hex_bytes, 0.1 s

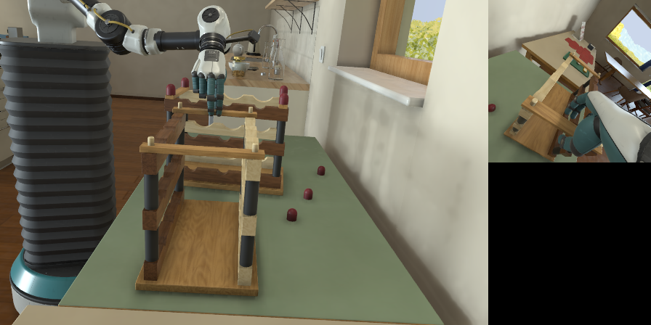R -56 182 934, 3 100 -3, 1 -3 -100, 40, tips 15 19 124, 24 74 125, 6 74 126, -9 39 63, -21 39 56. Base. Camera 455, 2 32 95, 100 -7 0

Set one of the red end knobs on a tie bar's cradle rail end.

8008008008008008009938008008008008008008008008008008008007FF80080E800800800
